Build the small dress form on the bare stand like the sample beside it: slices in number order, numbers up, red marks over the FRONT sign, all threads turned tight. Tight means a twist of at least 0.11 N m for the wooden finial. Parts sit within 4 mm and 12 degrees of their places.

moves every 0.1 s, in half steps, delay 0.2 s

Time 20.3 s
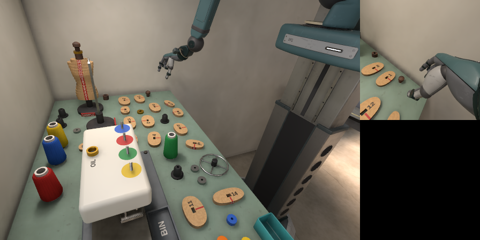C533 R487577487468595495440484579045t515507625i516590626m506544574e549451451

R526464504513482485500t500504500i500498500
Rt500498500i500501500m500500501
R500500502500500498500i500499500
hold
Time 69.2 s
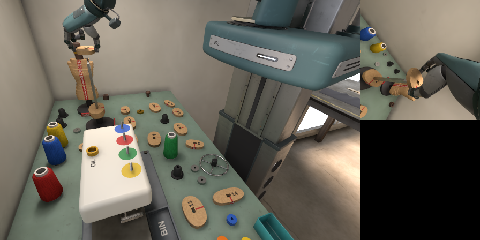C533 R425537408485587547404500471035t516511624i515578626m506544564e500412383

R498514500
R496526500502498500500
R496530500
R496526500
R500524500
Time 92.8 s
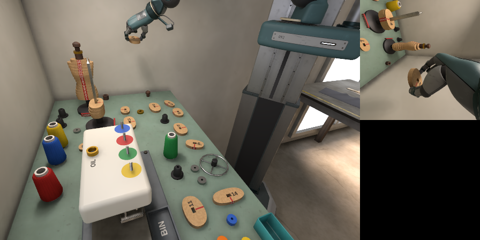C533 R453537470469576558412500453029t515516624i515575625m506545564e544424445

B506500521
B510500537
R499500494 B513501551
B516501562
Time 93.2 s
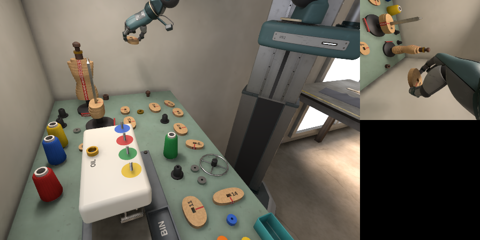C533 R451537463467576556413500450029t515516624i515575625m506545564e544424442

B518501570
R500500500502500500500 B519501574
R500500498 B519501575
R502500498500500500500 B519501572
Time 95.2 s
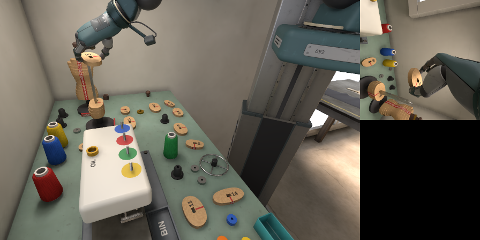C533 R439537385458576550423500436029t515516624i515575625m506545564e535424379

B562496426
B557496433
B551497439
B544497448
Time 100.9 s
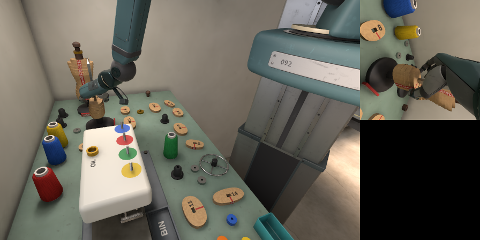C533 R425586409479575563405499470038t515510624i515583626m506544574e493463374

R529484486492506503500t500501500
R535490493490510505500t500505500i500495500m500500499
R541494495487514507500t499500500i500500499m500500501
R552498496483518509500t500504500i500496500m500500499
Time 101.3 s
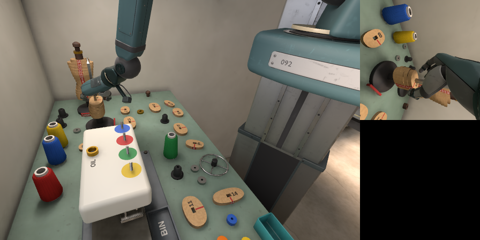C533 R429582405479576561404496472038t515511624i515583626m506544574e494458373

R567500495477524512500t500498500i500502500m500500501
R593504496466536517500t500499500
R617508494456546522500
R629512493450554528500
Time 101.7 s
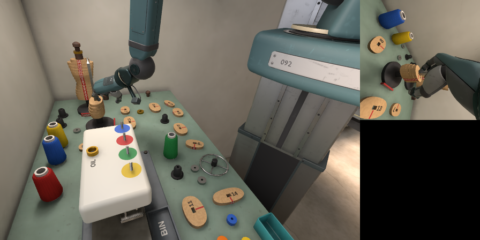C533 R441582404481583553402485489035t515513624i515581625m506544574e496455374

R633514493447560530500
R633512495447562530500
R627506496449562530500
R607498497458554527500
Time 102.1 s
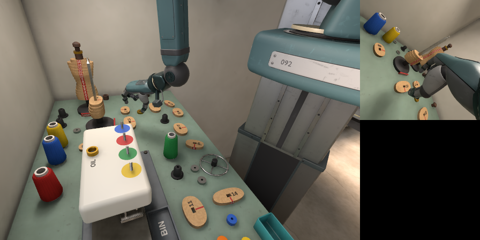C533 R468585400479594527412470536036t515512624i515582625m506544574e499455382

R581494497468542521500
R546496498483524513500
hold
hold
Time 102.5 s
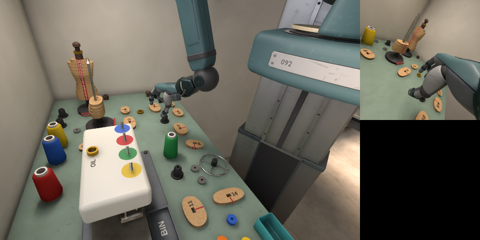C533 R488584398468594510437471572036t515512624i515582625m506544574e504459391

hold
B499500501
B495500501
B486500501
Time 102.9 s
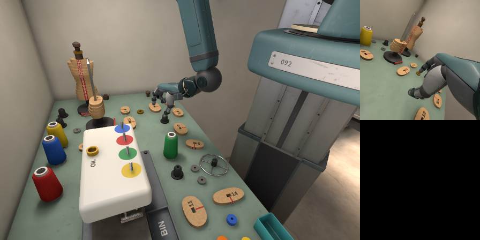C533 R488584398467594510438471573036t515512624i515582625m506544574e505459392

B475500499
B465500495
B456501493
B448501495
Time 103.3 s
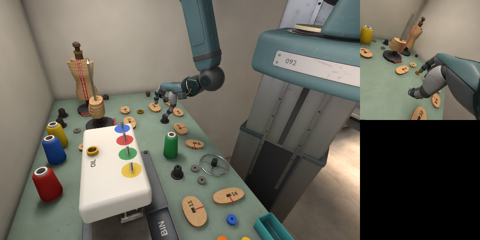C533 R492584401467594509436471571036t515512624i515582625m506544574e508459394

B441501497
B436502499
B432502500
B430502502
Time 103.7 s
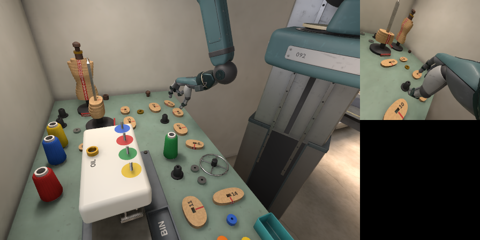C533 R506584418467594509436471571036t515512624i515582625m506544574e521459410

B429502505
B430502506
B433501508
B437501508
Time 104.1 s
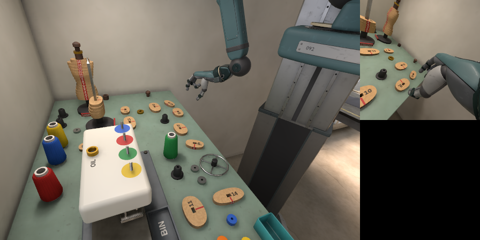C533 R525584441467594509435471571036t515512624i515582625m506544574e539459432

B442501507
B449501506
B458501507
B467501505
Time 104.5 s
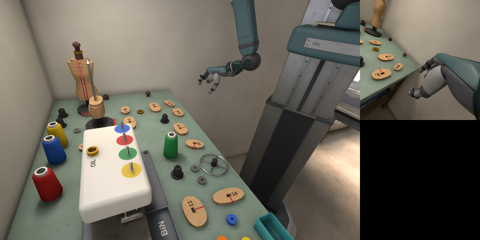C533 R541584460467594508434471570036t515512624i515582625m506544574e556459452

B476501505
B486501504
B494501503
B491501504
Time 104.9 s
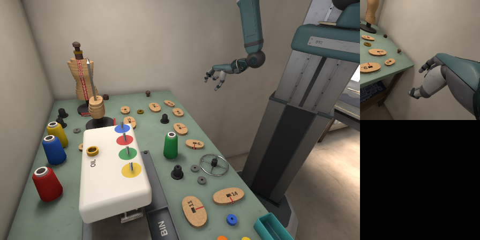C533 R548584469467594508434471569036t515512624i515582625m506544574e565459463

B480501509
B466501516
B455500525
B446499530
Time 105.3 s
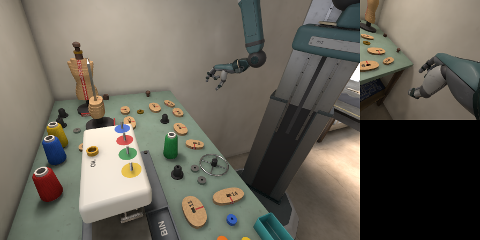C533 R551584472467594508433471568036t515512624i515582625m506544574e567459466

R498500498 B440499534
B435498535
B432498537
B432498537
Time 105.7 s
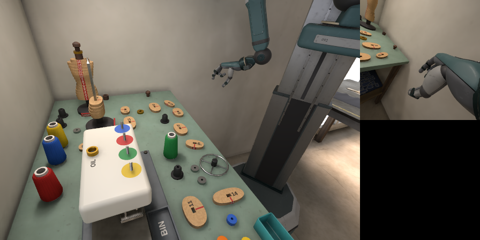C533 R562584484466594505428471563036t515512624i515582625m506544574e578459478

B435498535
B440497533
B447498529
B456498522
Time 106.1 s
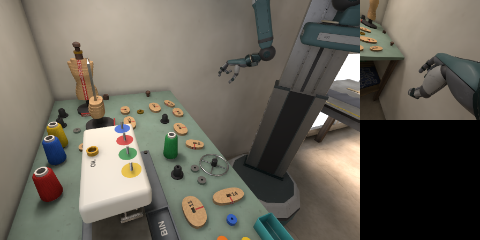C533 R573584498466594502422471555036t515512624i515582625m506544574e589459494

B467498516
R500500498 B478499511
hold
B501499498
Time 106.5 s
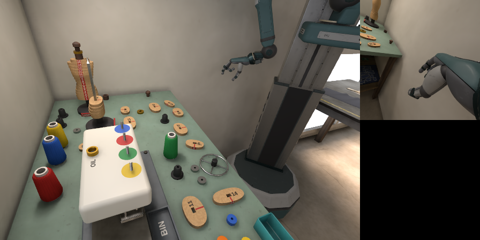C533 R579584508466594499419471550036t515512624i515582625m506544574e596459506

R498500498 B509499496
B516499493
B523499491
B529499489
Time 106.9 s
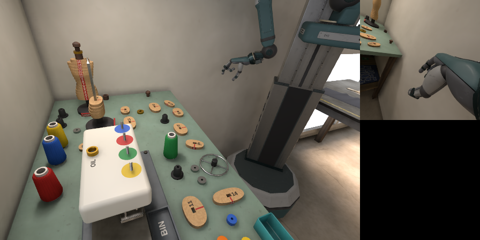C533 R579584507466594499419471550036t515512624i515582625m506544574e597459506

B535499489
B542499487
B547498485
B553498482
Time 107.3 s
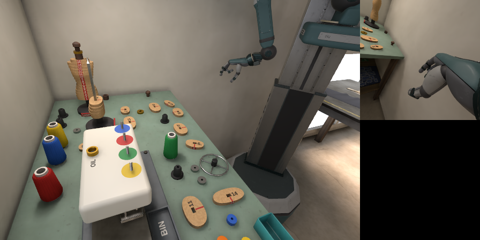C533 R574584499466594501421471553036t515512624i515582625m506544574e593459498

B557498482
B562498481
B565498479
R500500500 B569498478
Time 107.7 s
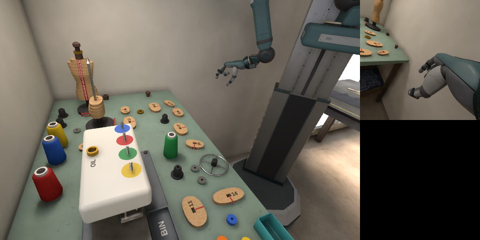C533 R565584484466594503424471558036t515512624i515582625m506544574e584459484

B571498477
B573498476
B574498476
B575498475
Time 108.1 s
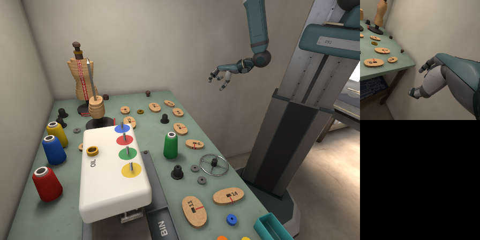C533 R552584466466594505428471563036t515512624i515582625m506544574e571459465

B576498475
B575498476
B573498476
B572498477
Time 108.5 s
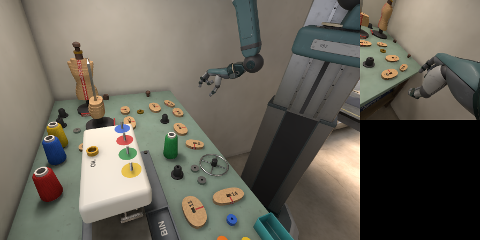C533 R537584448467594508433471569036t515512624i515582625m506544574e556459445

B569499478
B566499479
B563499479
B559499480
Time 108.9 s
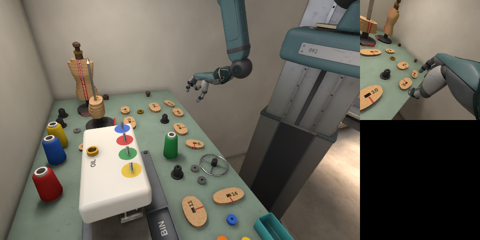C533 R521584431467594510438471573036t515512624i515582625m506544574e539459427

B554499482
R500500500 B548499484
B543500486
B537500489
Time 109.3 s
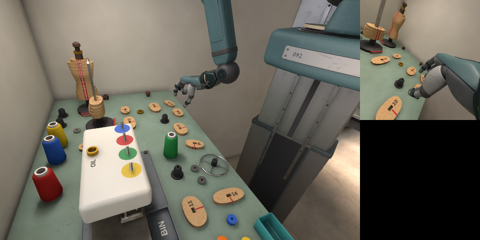C533 R507584419468594512443471577036t515512624i515582625m506544574e525459413

B531500489
B524500491
B517500494
B511500496
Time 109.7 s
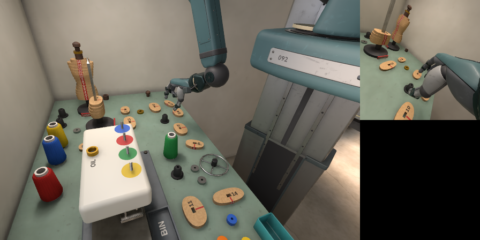C533 R498584412469594513446471579036t515512624i515582625m506544574e515459404

hold
hold
hold
hold
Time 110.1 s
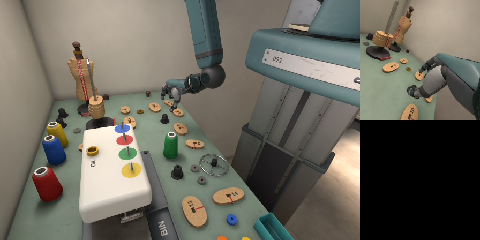C533 R495584409469594513446471579036t515512624i515582625m506544574e511459402

hold
hold
hold
R523518484491512511500
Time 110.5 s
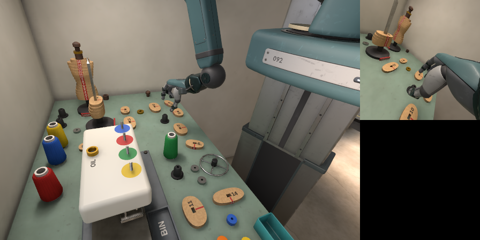C533 R496584410469594514446471579036t515512624i515582625m506544574e511459402

R549538466480528524500
R574558450471540536500
R591570439464548543500
R600576432462554547500
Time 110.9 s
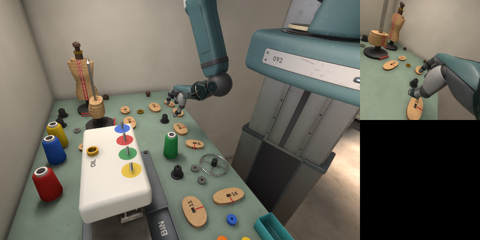C533 R502589405459591509461473588036t515512624i515582625m506544574e511467404

R598576432462554549500
R579568444470546542500
R558556459479534530500
R532532479489518517500
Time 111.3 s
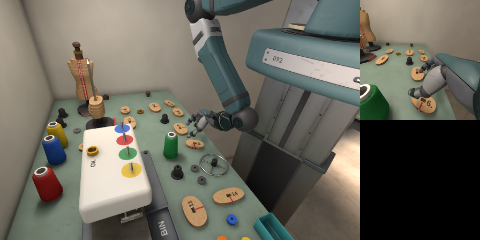C533 R520604391434574508503492600036t515512624i515582625m506544574e518502408

R511512493
hold
hold
R500512500
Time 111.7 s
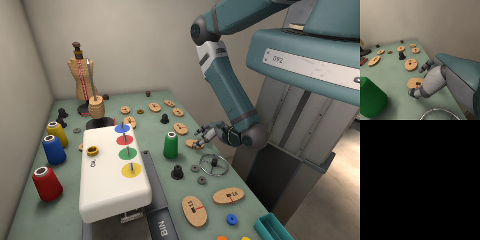C533 R526609387427567511515500599036t515512624i515582625m506544574e524517406

R500524500t500505500i500495500
R500528500
R500524500i500495500
Rt500504500i500495500
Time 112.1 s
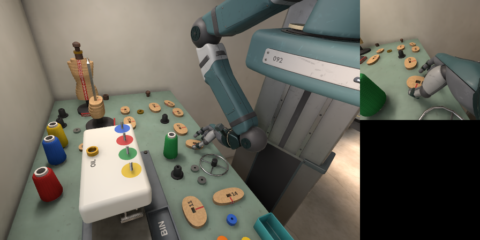C533 R525613387427567511514500599034t515514624i515580625m506544574e524518405

R502504500t500504500i500495500
Ri500495500
R500500500t500500499i500499500
Rt500504499i500495499m500500498
Rt500506499i500494499m500500497
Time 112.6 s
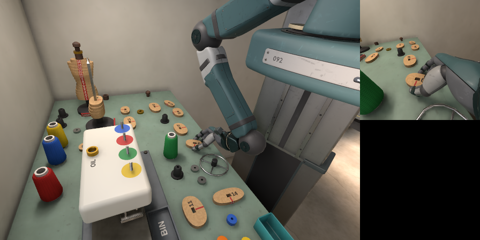C533 R526615387427567511515500599027t515518625i515575626m506544574e525520404

R498496500t500507500i500493499
R492470503502494496500i501494499m500500497
R477440510509486489500m500500497
R444418519520466476500m500500497
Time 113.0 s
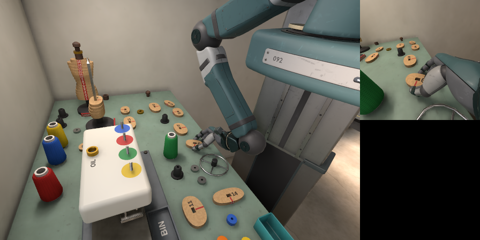C533 R525615387427567511514500599026t515518624i515574625m506544572e524520404

R412408525529448464500m500500497
R392410521536438459500
R387414513540434459500m500500497
R383418504540434459500
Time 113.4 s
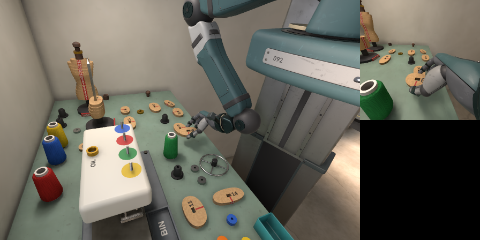C533 R515600391438578504491487599026t515518625i515574625m506544569e514499406

R378418498541434461500
R376418494541436465500t501507499m500501498
R378418492539440469500
R380418494539444471500
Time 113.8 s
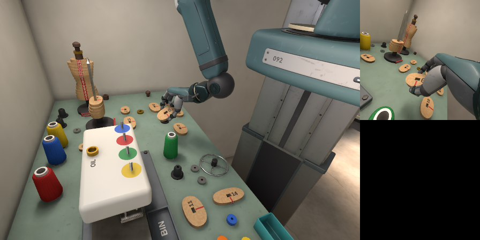C533 R492583393462592505441472576026t515518625i515574625m506544566e503462393

R382418496538446473500
R383420502538450475500
R385422511538454477500
R386424521538456479500
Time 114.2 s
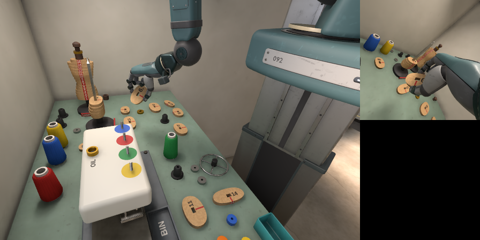C533 R468566393478596520411472536026t515518625i515574625m506545564e506435376

R387426529540458481500
R390430539542460481500
R398434544544462484500
R416444539537466485500
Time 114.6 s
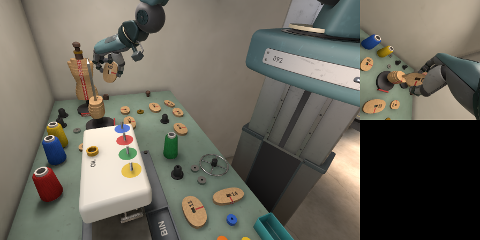C533 R444550399484590541401483498026t515518625i515574625m506545564e511424368

R437456531531474489500
R466474517516486495500
R490490505506496499500
hold
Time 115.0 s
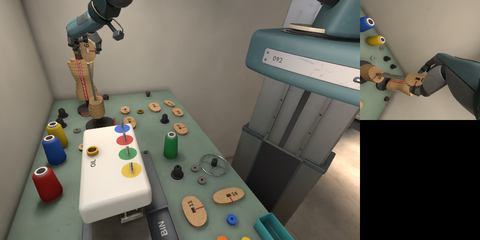C533 R426537408482578559404499472026t515518625i515574625m506545564e511424367

R500502500
R502500500
R510498501496506504500
R520496502492510505500
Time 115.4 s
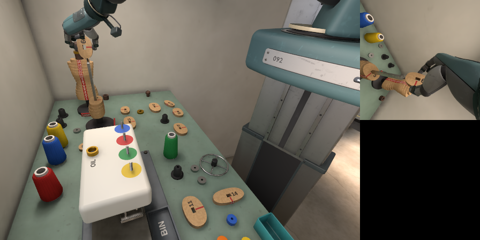C533 R424536409481577561405500470026t516519625i515574625m506545564e511424367

R526502504488514505500
R528512504486516505500
R528518504486516505500
R530522502485516507500
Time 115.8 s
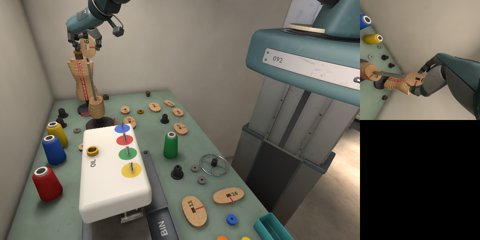C533 R428536409482580558403496476026t516519625i515574625m506545564e513422368

R536528501481520508500
R544540500477524510500
R560560499469534515500
R577578496460544521500
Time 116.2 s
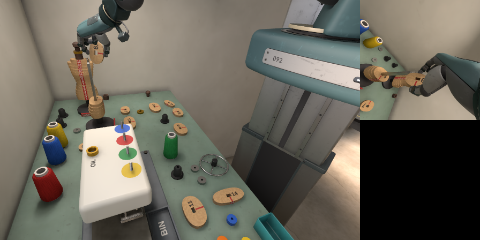C533 R434541409485585550401489489026t516519625i515574625m506545564e513423369

R583588493456548524500
R583594491454550524500
R581602489454552526500
R581606491454552526500
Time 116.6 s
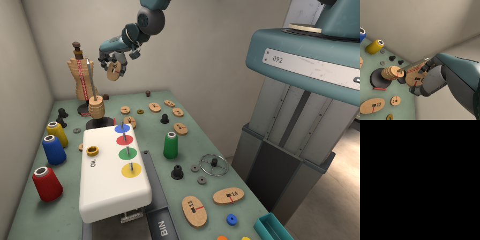C533 R449556407484594530405476523026t516519625i515574625m506545564e510429375

R581606493454552526500
R581604495454554526500
R585604493456554528500
R587602493456556528500
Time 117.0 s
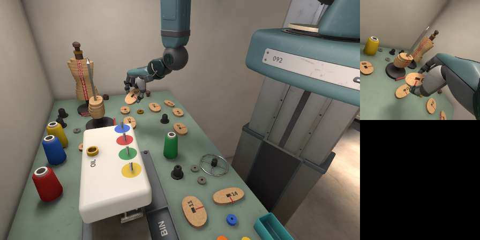C533 R465578403472596506427475563026t516519625i515574625m506545564e503447385

R589600493458556527500
R583596493460552525500
R561582495472538518500
R536566497485522511500
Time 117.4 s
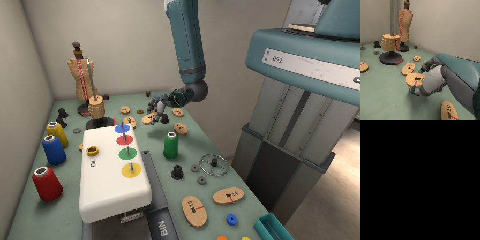C533 R482599401452587491463489592026t516519625i515574625m506545564e502473395

R518544499494510503500
R506526500
R502512502500500500500
hold
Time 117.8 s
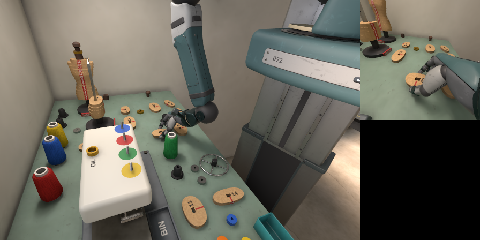C533 R491613400441580489482500598026t516519625i515574625m506545564e505491399

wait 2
Rt499506499
Rt499505499i500495499
Rt500502500i500498500
Rt500499500i500501500
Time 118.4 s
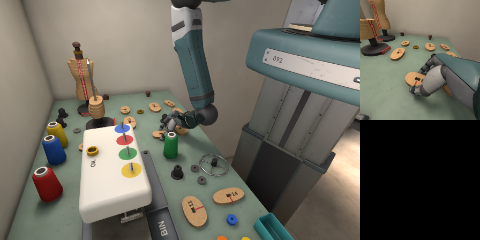C533 R491615400441580489482500598026t516518624i515574625m506545564e506492399

R500500500t500497500i500503500
Rt500495500i500505500
Rt500494500i500506500m500499504
Rm500499507
Rt499498500i500502500m500499507
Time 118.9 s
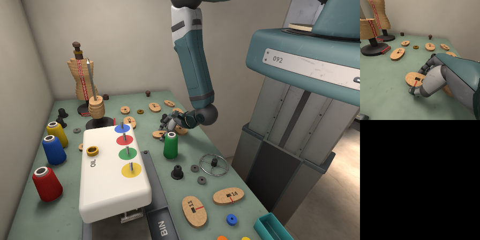C533 R491615400441580489482500598032t516515624i515578625m506545564e506492399

Rm500500506
hold
hold
R500488500m500500501
